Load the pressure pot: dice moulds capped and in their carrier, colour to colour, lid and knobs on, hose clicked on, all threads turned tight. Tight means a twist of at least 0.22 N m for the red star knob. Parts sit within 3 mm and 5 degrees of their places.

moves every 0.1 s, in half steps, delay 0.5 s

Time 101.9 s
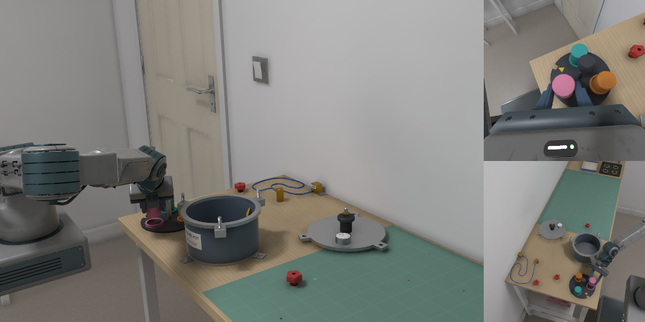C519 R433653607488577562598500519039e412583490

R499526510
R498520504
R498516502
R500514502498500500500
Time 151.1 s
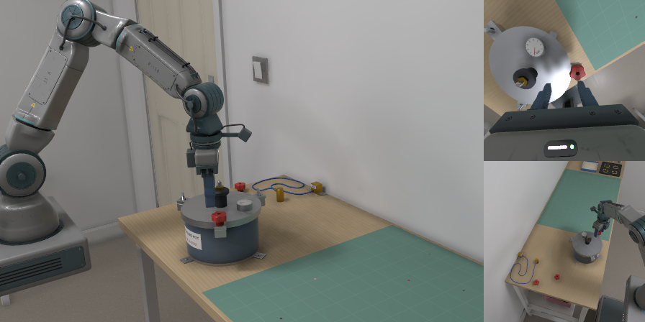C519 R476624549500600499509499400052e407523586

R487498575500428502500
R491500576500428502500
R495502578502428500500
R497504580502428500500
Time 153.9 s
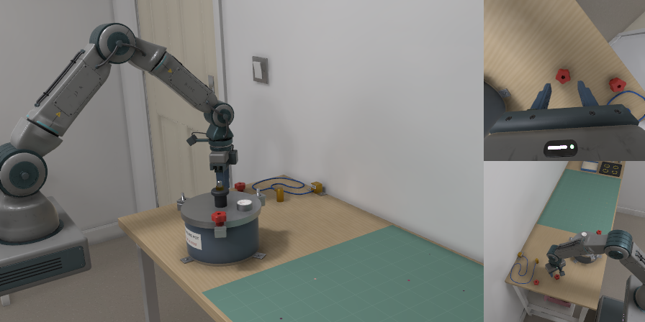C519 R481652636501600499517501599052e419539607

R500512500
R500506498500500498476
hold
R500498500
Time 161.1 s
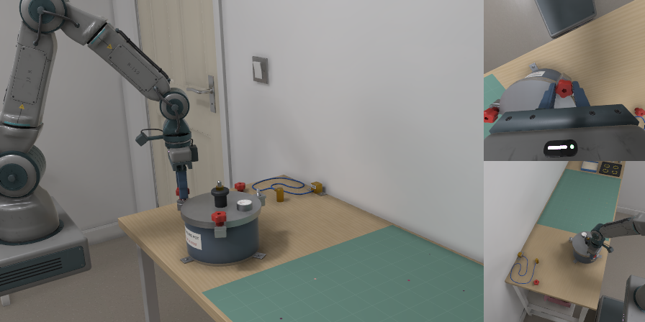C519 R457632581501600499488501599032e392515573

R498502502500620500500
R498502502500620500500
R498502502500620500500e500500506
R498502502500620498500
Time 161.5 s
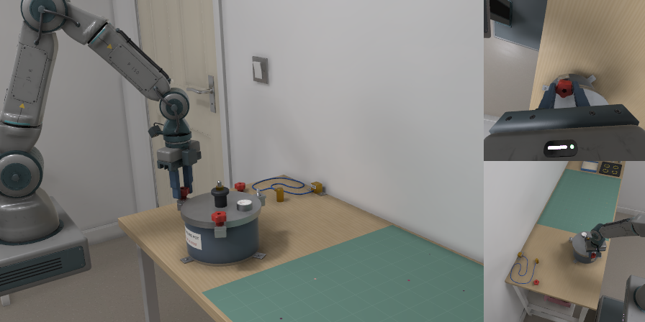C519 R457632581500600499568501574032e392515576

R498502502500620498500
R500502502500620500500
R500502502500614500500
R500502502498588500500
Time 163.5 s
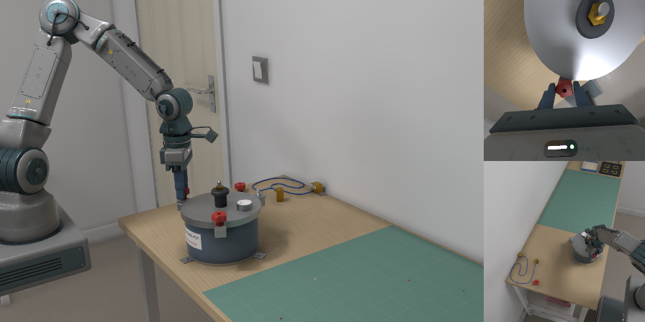C519 R457633582500600499500499400044e390524609

R500500500500380500500
R500500500500380500500
R500500500500380500500
R500500500500380500500
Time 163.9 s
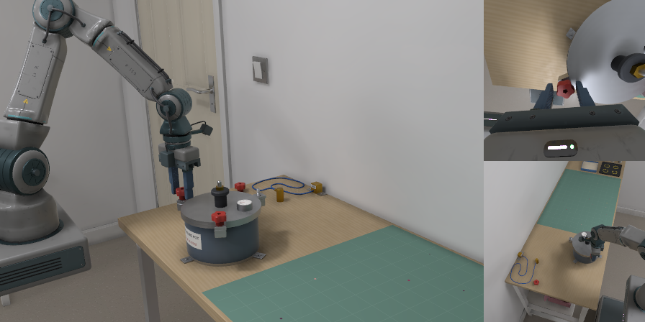C519 R457633582500600499576499435044e390520599

R500500500500380502500
R500498500500380502500
R500498500500382500500
R500500500500382500500
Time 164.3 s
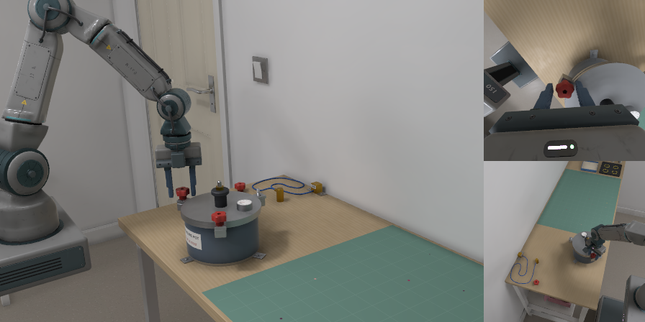C519 R457633582501600499598500518044e390517591

R500502500500380500500
R500500500500380500500
R500500498500380500500
R500500500500380500500
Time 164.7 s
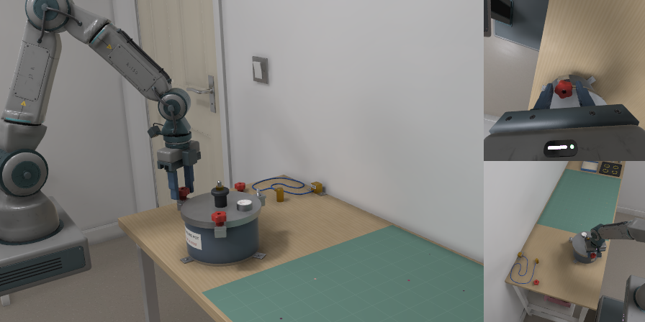C519 R457633582500600499548501588044e391516585

R500500500500380500500
R500500500500380500500
R500500500500380500500
R500500500500380500500
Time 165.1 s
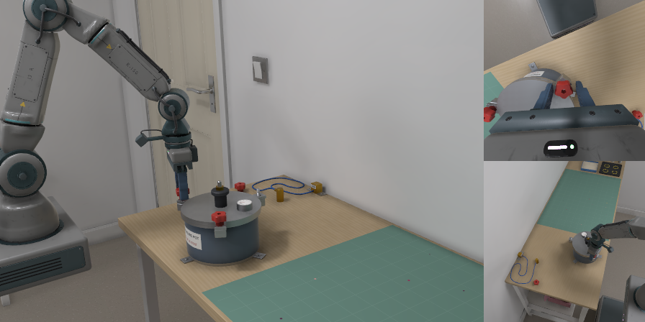C519 R457633582501600499463501593044e391516581

R500500498500380500500e500500496
R500500500500380500500
R500500502500392500500
R500498500500410500500
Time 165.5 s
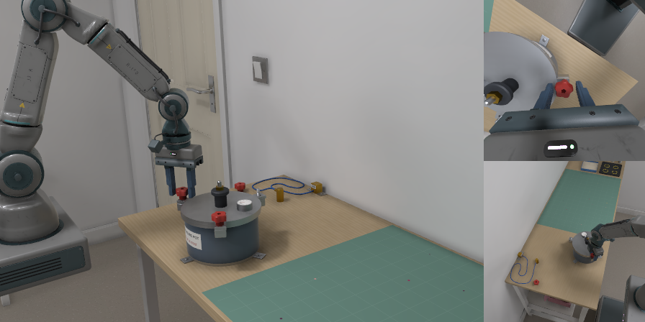C519 R457633582501600499405501530044e392515578

R500498498500444500500
R500500500500478500500
hold
hold
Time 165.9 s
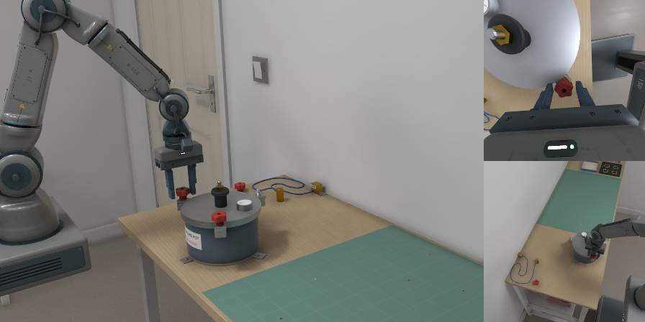C519 R457633582500600499416500446044e392515576

R500500500500534500483
R500500500500570500500
R500500500500596500500
R500500500500610500500
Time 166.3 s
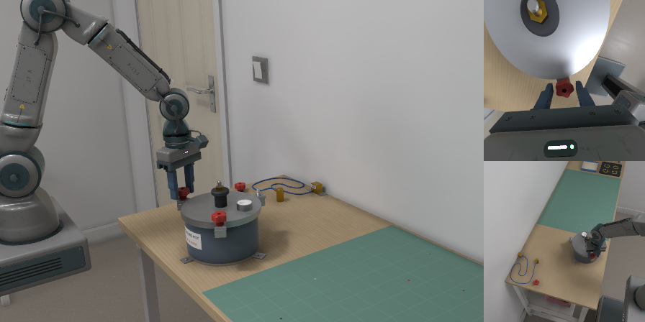C519 R457633581500600499439500421044e392515575

R500500500500616500500
R498500500500618500493
R498500500500618500504
R498500500500618500500
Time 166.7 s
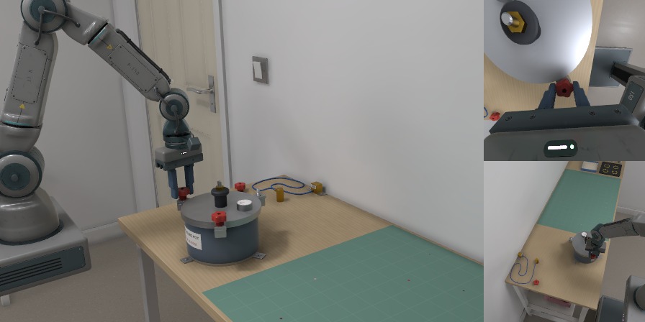C519 R457633582500600499416500445033e392515575

R498500500500618500500
R498500500500618500500
R496500500500620500500
R496500500500620500500
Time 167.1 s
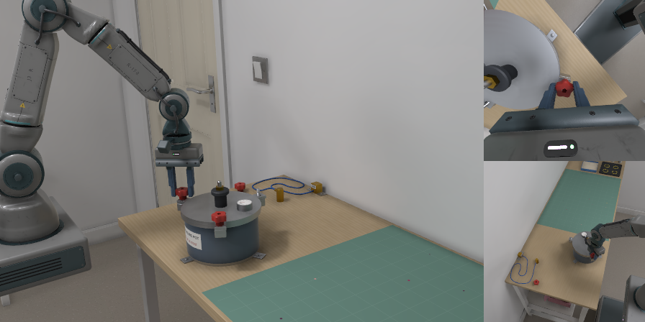C519 R457633582500600499404501527033e392515578

R496500502500618500500
R496500502500618500500
R498500502500618500500e498504526
R498500502500618500500
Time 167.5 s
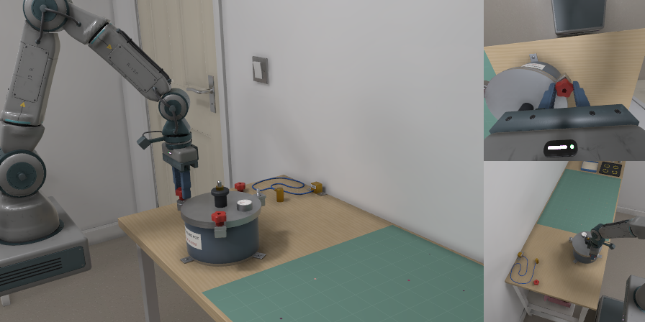C519 R457633581501600499459501591033e392516580

R498500502500618500500
R498500502500618500500
R498500502502618500500
R498500502502618500500
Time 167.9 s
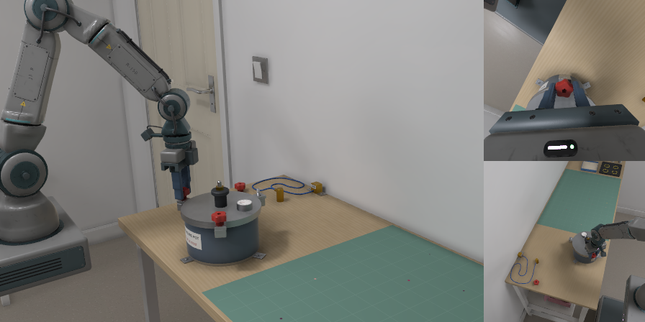C519 R457633581501600499543501590033e391516584

R498500502500618500500
R500500502500618500500e497512542
R500500502500618500500
R500500502500618500500
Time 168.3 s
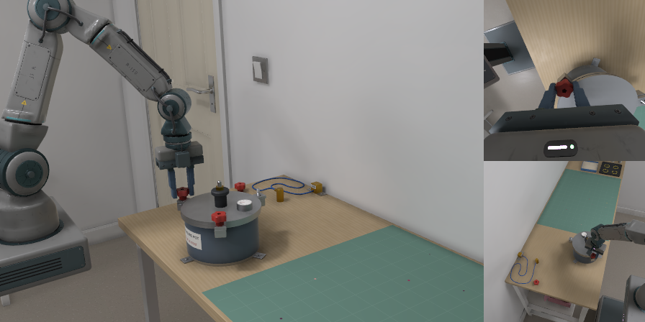C519 R457633581500600498597500525033e391517589

R500500502500618498500
R500500502500616498500
R500500502500604500500
R500500502500578500500e502530560
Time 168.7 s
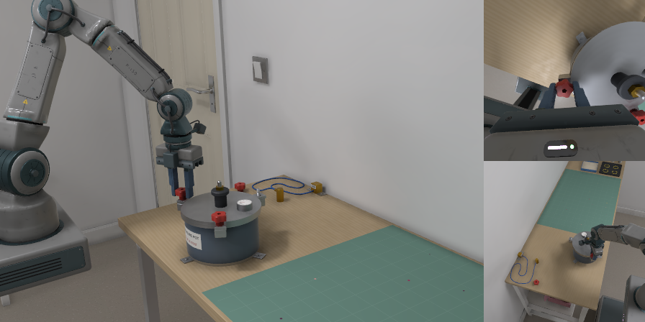C519 R457633581500600499581500442032e390519596

R500500500500516500500e502520538
R500500500500452500512
R500500500500408500500
R500500500500388500500
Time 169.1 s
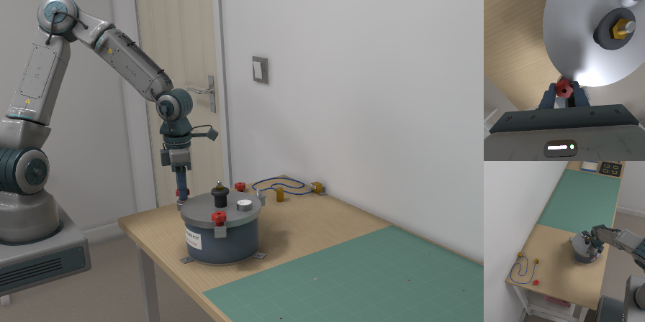C519 R457633581500600499509499400032e390522606

R500500500500382500500
R500500500500380500500
R500500500500380500500
R500500500500382500500
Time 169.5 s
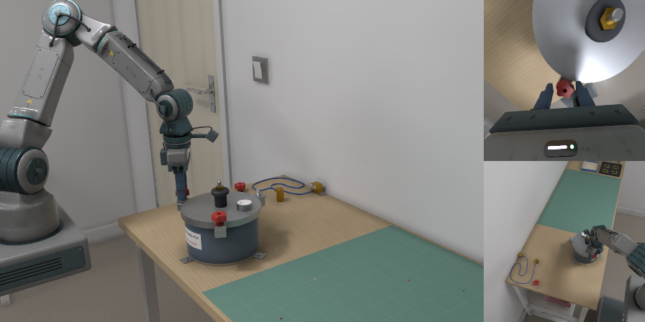C519 R457633582500600499512499401044e390526612

R500500500500382500500
R500500500500382500500
R500498500500380500500
R500500500500380500500
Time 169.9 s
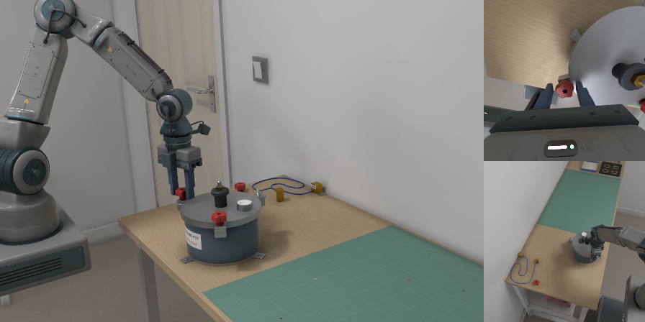C519 R457633582500600499584500445044e390520600

R500500500500382500500
R500500500500382502500
R500500500500382502500
R500500500500380500500
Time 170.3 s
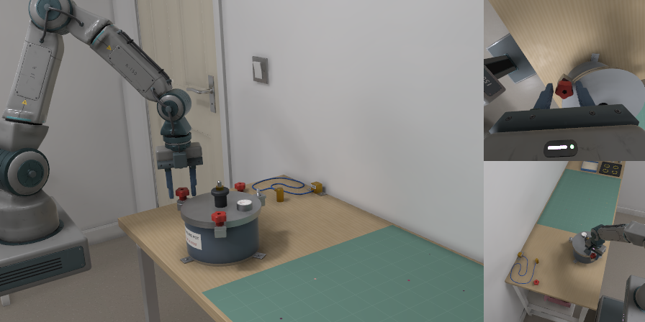C519 R457633582500600499596500529044e391517592

R500500500500380500500
R498500500500382500500
R500500500500382500500
R500498500500380500500
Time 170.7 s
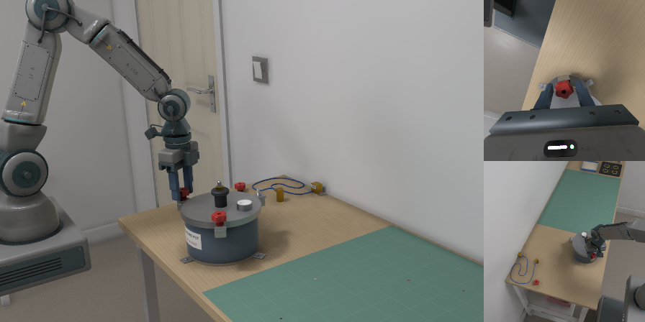C519 R457633582500600499538501592044e391516586

R500498498500380500500
R500500500500382500500
R500502500500382500500
R500500500500380500500
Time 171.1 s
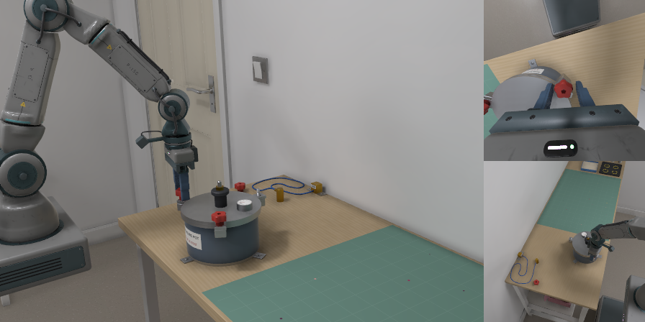C519 R457633582500600499453501588044e392516581

R500500498500380500500e500500494
R500500500500384500500
R500500502500396500500
R500500500500416500500
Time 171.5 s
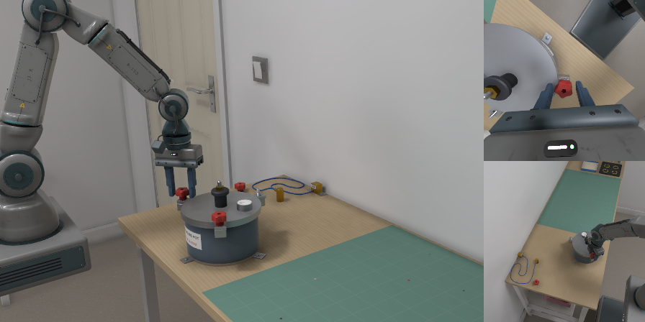C519 R457633582501600499402501520044e392515578

R500500498500452500500
R500500500500482500500
hold
hold
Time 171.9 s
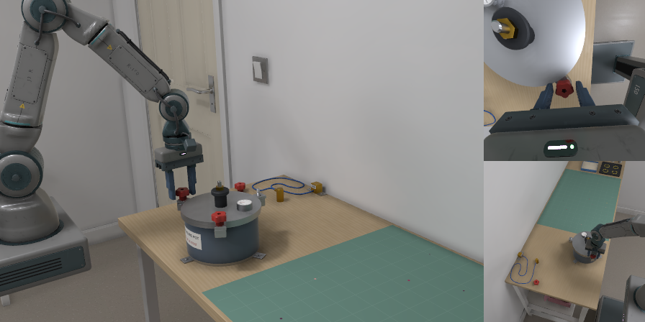C519 R457633582500600499421500439044e392515576

R500500500500534500483
R500500500500570500500
R500500500500596500500
R500500500500610500500
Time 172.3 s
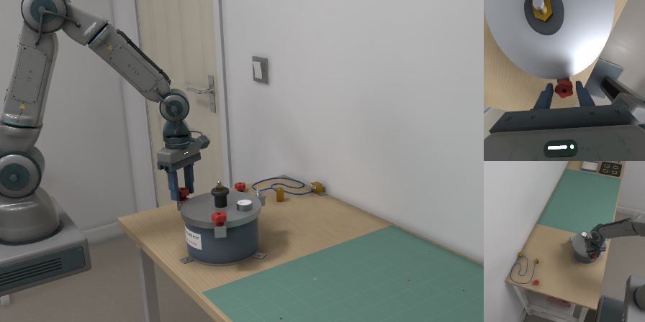C519 R457633581500600499443500418044e392515575

R498500500500618500500
R498500500500618500493
R498500500500618500504
R498500500500618500500
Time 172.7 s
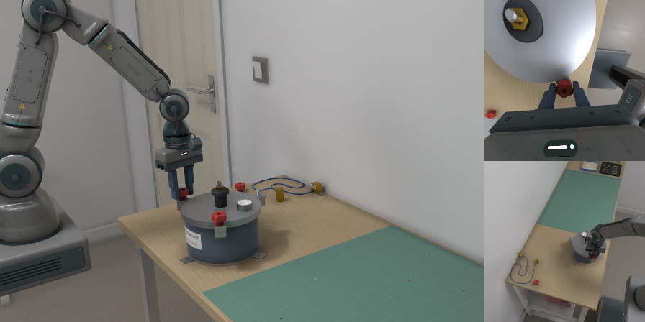C519 R457633581500600499419500441033e392515575

R498500500500618500500
R498500500500618500500
R498500500500620500500
R498500502500618500500
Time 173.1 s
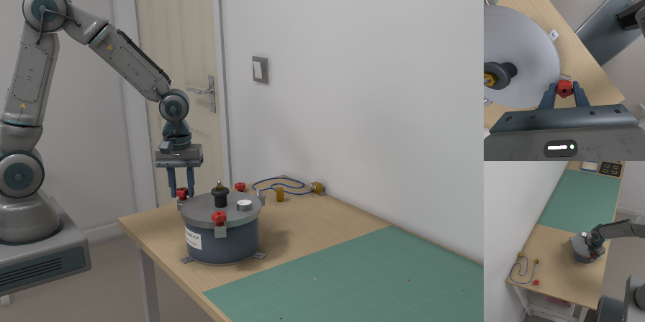C519 R457633581501600499402501522033e392515578

R498500502500618500500e496502524
R496500502500618500500
R498500502500618500500
R498500502500618500500
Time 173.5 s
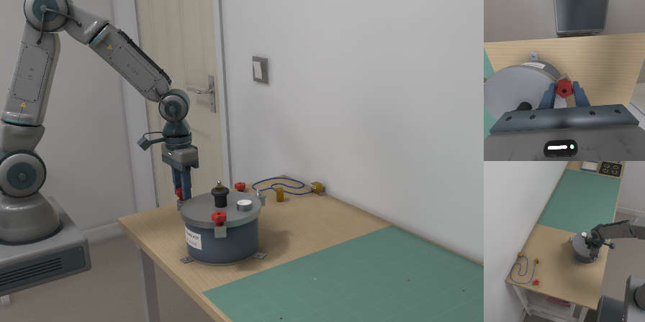C519 R457633581501600499454501589033e392516581

R498500502500618500500
R498500502500618500500
R498500502500618500500
R498500502500618500500e496508538
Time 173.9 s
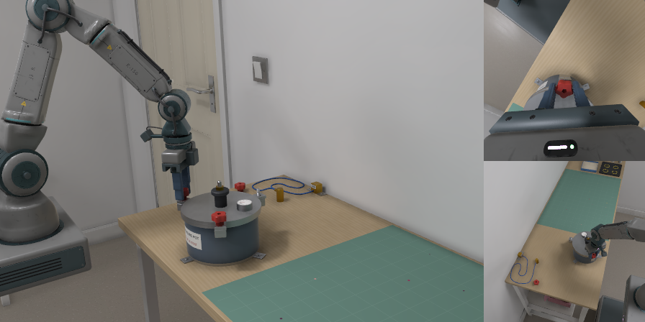C519 R457633581501600499539501592033e391516585

R498500502500618500500
R498500502500618500500
R500500502500618500500
R500500502500620500500
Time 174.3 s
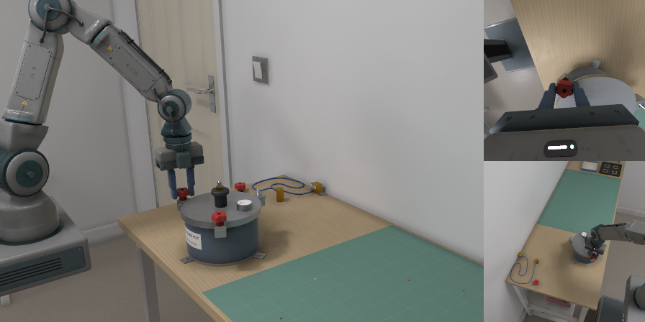C519 R457633581500600499595500530033e391517590

R500500502500620500500
R500500502498616500500
R500500502498602500500
R500500502500578498500
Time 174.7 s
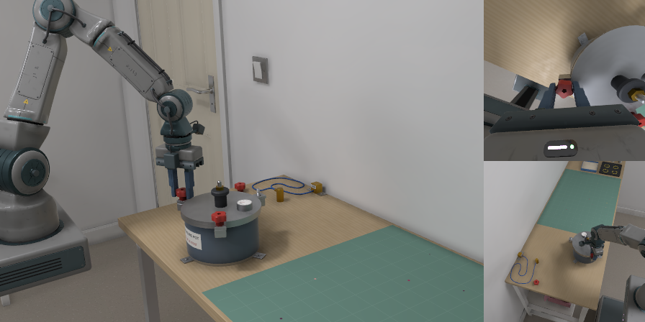C519 R457633581500600499584500446033e391519598

R500500502500516500500
R500500500500452500512
R500500500500416500500
R500500500500402500500
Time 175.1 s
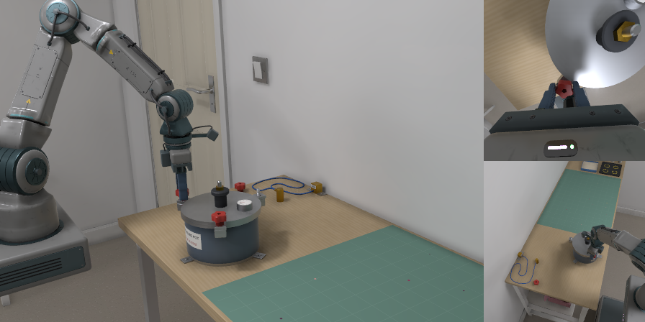C519 R457633581499600499514500401033e391524608

R500500500500398500500
R500498500500400500500
R500498500500400500500
R500500500500400500500
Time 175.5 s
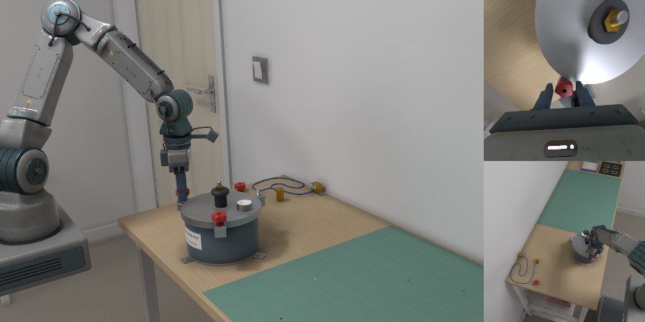C519 R457633582500600499516499401045e391525611

R500500500500400500500
R500500500500400500500
R500500500500400500500
R500500500500400500500
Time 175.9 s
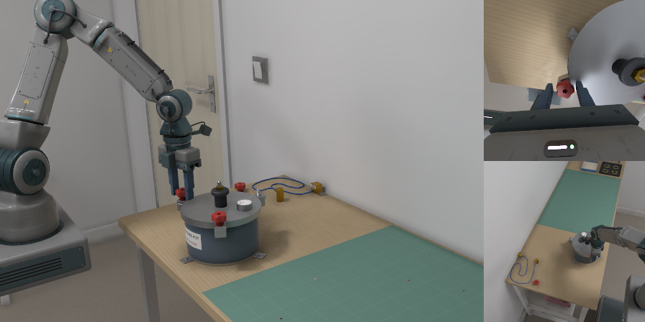C519 R457633582500600499578499438045e390520601

R500500500500400502500
R500500500500402502500
R500500500500408500500
R500498500500426500500
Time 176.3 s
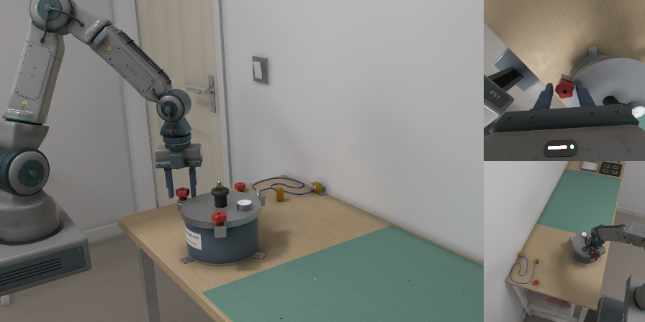C519 R457633582501600499600500507045e391518593

R500498500500484500500
R500500500500548500477
R500502500500588500500
R500500500500604500500e498506530
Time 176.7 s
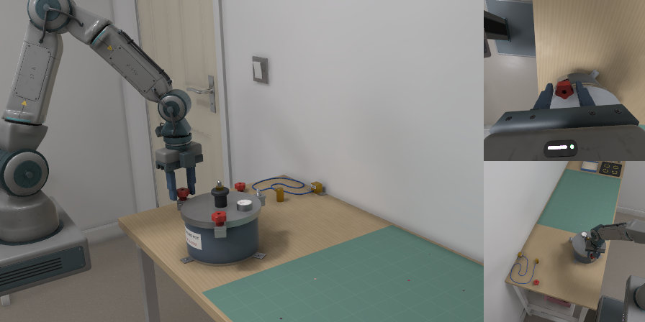C519 R457633582500600499570501572045e391517588

R500500500500608498500
R500500500500610498500
R500500500500610500500
R498500500500610500500
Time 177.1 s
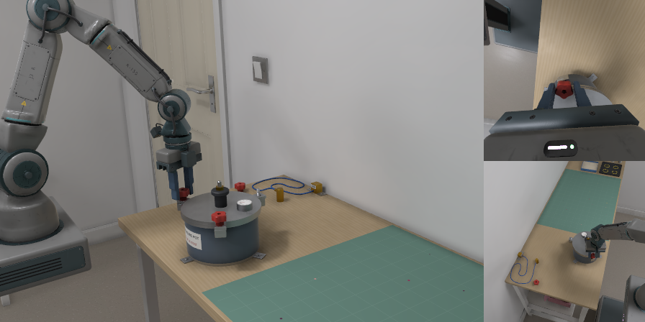C519 R457633582500600499571501570033e391516586

R498500500500610500500
R498500500500610500500
R498502500500608500500
R498502500500606500500e499522554
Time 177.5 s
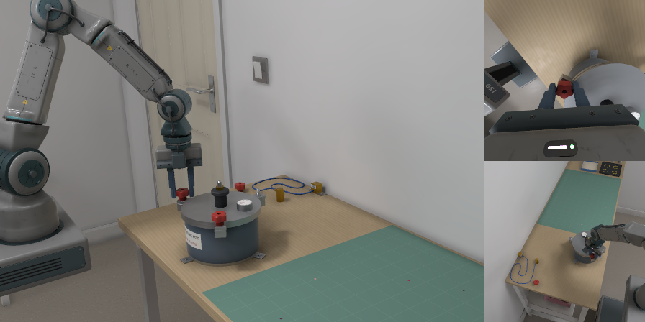C519 R457633582500600499600500498033e391518592

R496502500498598500500
R496502500498586500500
R496502500500566500500
R496502500500548500500
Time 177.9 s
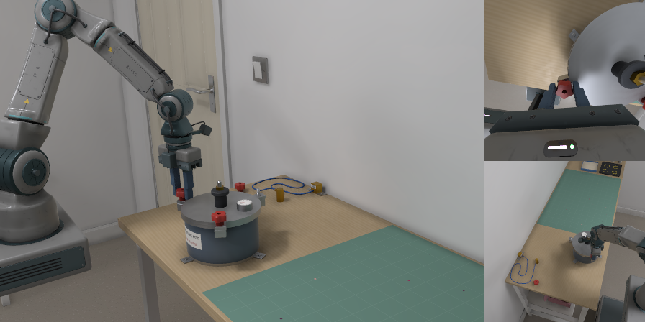C519 R457633582500600499567500426033e391520600

R496500502500528500500
hold
hold
R500500500500500500500
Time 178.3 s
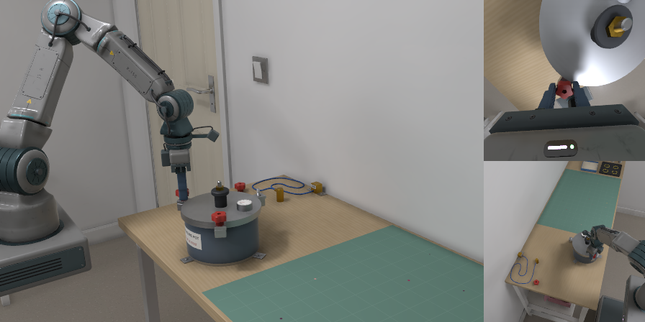C519 R457633581500600499508499400033e391525610

hold
hold
hold
R500500500500500500513
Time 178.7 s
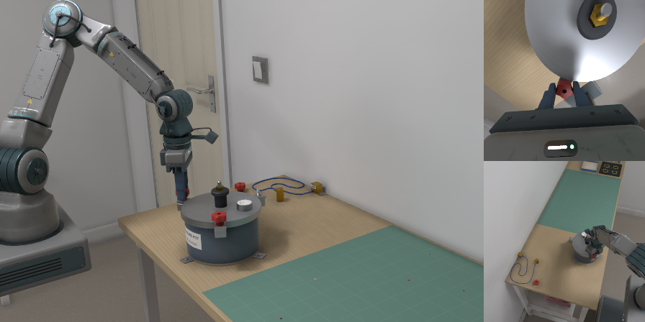C519 R457633581500600499493499400033e390526613

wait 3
R500498500
R498486502500502500500
R500472504
R501470508500492502500
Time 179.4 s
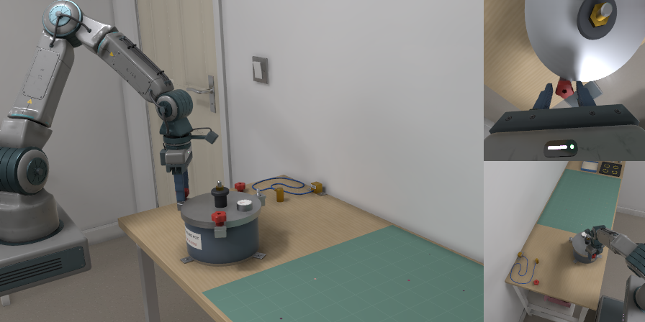C519 R457633581500600499493499400046e390526613

R507478514500482502500
R510486527500468500500
R516492539500456500506
R519498545500446500500
R523502550500442500500
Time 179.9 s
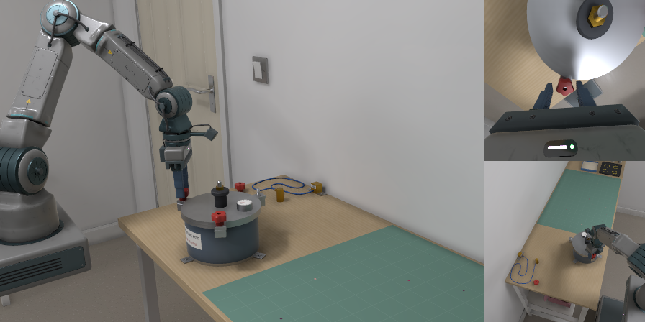C519 R457630582500600499492499400046e388525613

R523504554500436500500
R522504558500430500500
R524508560500426500500
R526508558500426500500
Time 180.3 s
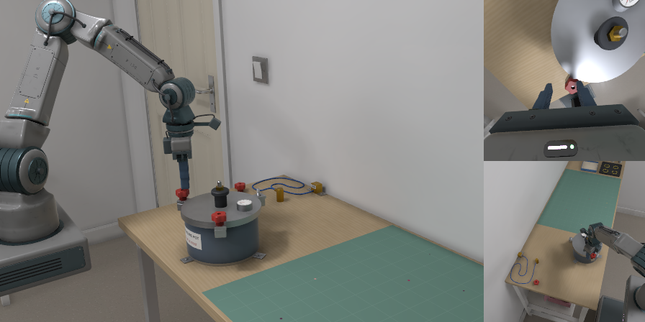C519 R459627587500600499514499401052e387524611

R526510560500428500500
R524512558500428500500
R522512558500426500500
R524512558502426500500
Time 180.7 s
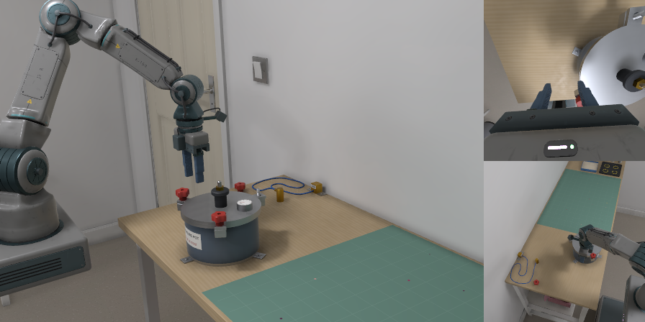C519 R464628599500600499558499418052e389525611

R524512558502426500500
R524514556500426500500
R524514558500426500500
R524516558500428500500
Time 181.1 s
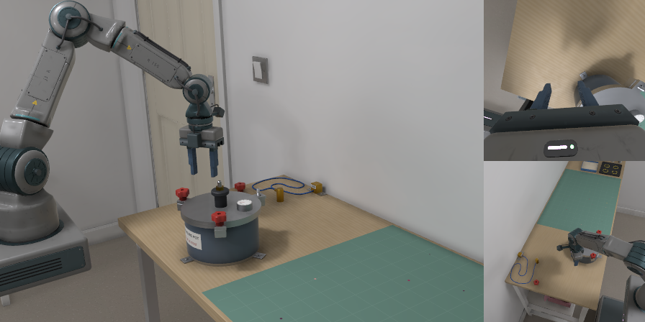C519 R470630611500600498592499461052e394527612

R524516560500428500500
R524518560500426500500
R526518562500426500500
R526520564500426500500
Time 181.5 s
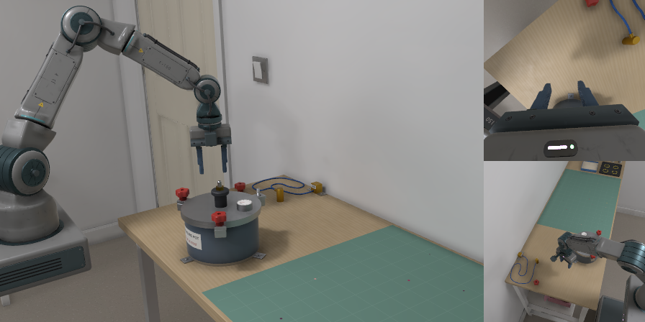C519 R475632623501600498599500515052e399530614

R528522564502428500500
R528524566502428500500
R530526566500426500500
R528530570500426500500
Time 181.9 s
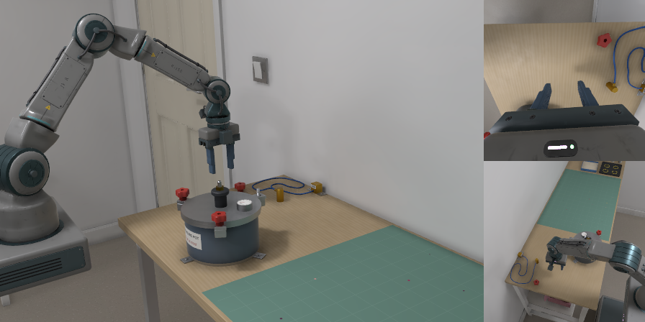C519 R481636636501600498577500564052e406536616

R526534566500432500500
R526538560500438500500
R519538543500454500500
R510534525502474500500
